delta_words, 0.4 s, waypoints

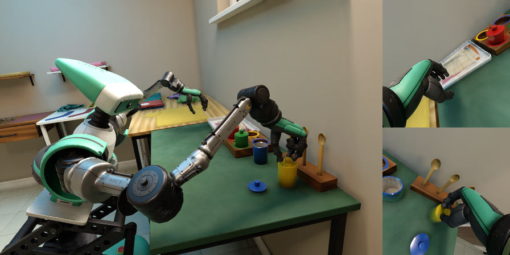R 243 318 600, 0 100 1, 99 0 17, 19, tips 14 30 124, 24 60 125, 6 67 125, -10 41 58, -22 39 53. L 8 287 1138, 18 98 2, -98 18 -11, 41, tips 14 -19 124, 21 -75 125, 4 -75 126, -13 -75 122, -28 -77 109. Base. Camera 1189, -4 31 95, 99 11 0

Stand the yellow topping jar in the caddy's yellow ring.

R up 2 near 1 open 6t501496500i499507500m500500500r500500507l500500506 L right 0 open 1t500500500i500500500m500501500r500500500l500501500 B500500500
